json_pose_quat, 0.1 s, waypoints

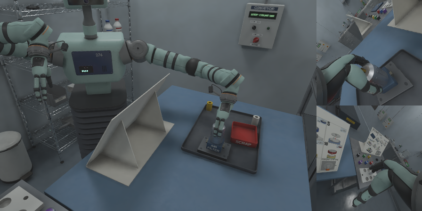R 473 -118 1133, 0 0 -100, 100 0 0, 81, tips 13 -10 103, 18 89 104, 3 89 105. L 555 500 959, -1 0 -100, -85 52 1, 59, tips 13 -3 105, 20 -75 105, 5 -75 105. Base. Camera 1164 127 1454, -85 17 -50, 19 98 2
{"right": {"position": [0.473, -0.118, 1.133], "rotation": [0.000, -0.707, -0.707, 0.001], "gripper": 0.081, "thumb": [0.013, -0.010, 0.103], "index": [0.018, 0.089, 0.104], "middle": [0.003, 0.089, 0.105]}, "left": {"position": [0.555, 0.500, 0.959], "rotation": [0.002, 0.488, -0.873, -0.003], "gripper": 0.059, "thumb": [0.013, -0.003, 0.105], "index": [0.020, -0.075, 0.105], "middle": [0.005, -0.075, 0.105]}, "base": [0.000, 0.000, 0.000]}

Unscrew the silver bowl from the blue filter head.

{"right": {"position": [0.473, -0.119, 1.133]}, "left": {"position": [0.557, 0.498, 0.960], "rotation": [0.003, 0.293, -0.956, 0.001], "gripper": 0.039, "thumb": [0.013, -0.014, 0.105], "index": [0.020, -0.062, 0.105], "middle": [0.005, -0.063, 0.105]}}
